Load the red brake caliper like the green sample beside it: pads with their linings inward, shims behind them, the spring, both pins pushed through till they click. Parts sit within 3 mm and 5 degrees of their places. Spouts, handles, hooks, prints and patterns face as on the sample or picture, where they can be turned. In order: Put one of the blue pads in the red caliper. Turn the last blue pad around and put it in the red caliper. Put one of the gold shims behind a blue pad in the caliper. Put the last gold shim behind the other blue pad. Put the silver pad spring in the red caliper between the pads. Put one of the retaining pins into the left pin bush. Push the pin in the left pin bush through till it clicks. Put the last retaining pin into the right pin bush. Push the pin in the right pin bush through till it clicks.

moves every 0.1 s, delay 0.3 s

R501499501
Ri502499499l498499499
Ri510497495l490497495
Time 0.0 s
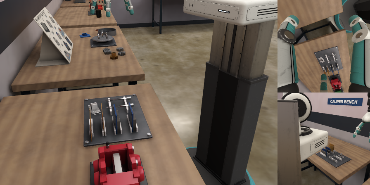C527 R469544537500600500547500412158t500410647i585472647m553573647r447573647l415472647e549419528

Ri519494490l481494490
Ri518494489l482494489
Ri517495487l483495487
hold
Ri509497492l491497492
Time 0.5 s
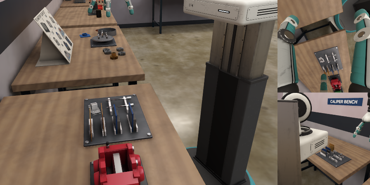C527 R469544537500600500547500412158t500410647i603466638m553573647r447573647l397466638e549419528

hold
Ri504499496l496499496
Ri502499498l498499498 B501502505
B503506516
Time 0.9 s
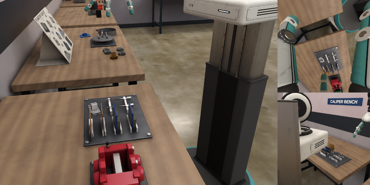C527 R469544537500600500547500412158t500410647i611464631m553573647r447573647l389464631e549419528

B506512532
B508518547
B509523559
B510526567
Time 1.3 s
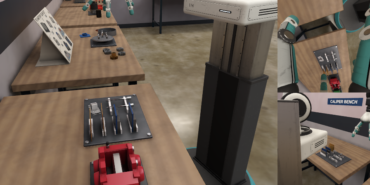C527 R469544529500600500551500414158t500410647i613463629m553573647r447573647l387463629e549419524

B511527570
B511526569
B510524564
B509520555
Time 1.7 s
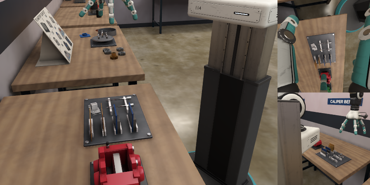C527 R473544494500600500566500425158t500410647i613463629m553573647r447573647l387463629e553419504

B507515542
R500500502 B504509526
hold
hold
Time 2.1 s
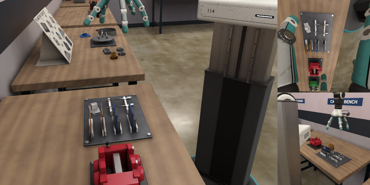C527 R483544464500600500578500437158t500410647i613463629m553573647r447573647l387463629e559419488

hold
hold
hold
hold
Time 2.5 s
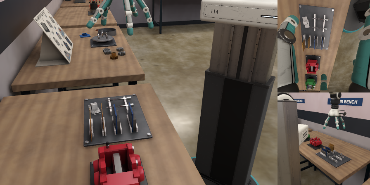C527 R483544462500600500579500439158t500410647i613463629m553573647r447573647l387463629e560419487

hold
hold
R500500501
R500504499500498500500t500504500m498497500r502497500
